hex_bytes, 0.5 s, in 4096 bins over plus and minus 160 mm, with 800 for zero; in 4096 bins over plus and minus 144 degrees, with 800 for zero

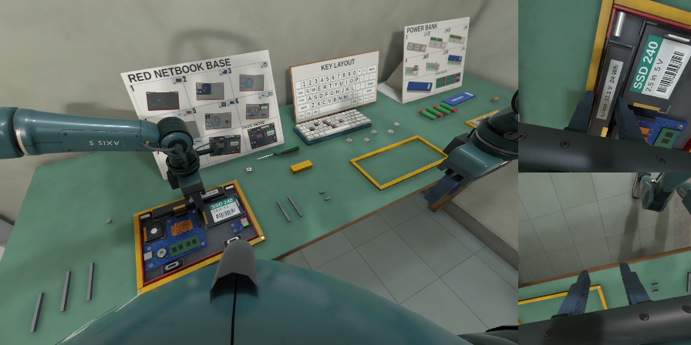R 364 328 242, -1 100 0, -91 0 -41, 43. L -168 459 321, -1 100 0, 42 0 -91, 31. Base. Head -5 48. Camera 1301, 0 74 67, 100 0 0

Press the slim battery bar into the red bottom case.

8008008008008008009BB8008048097FF7FE800BBA800800800800800
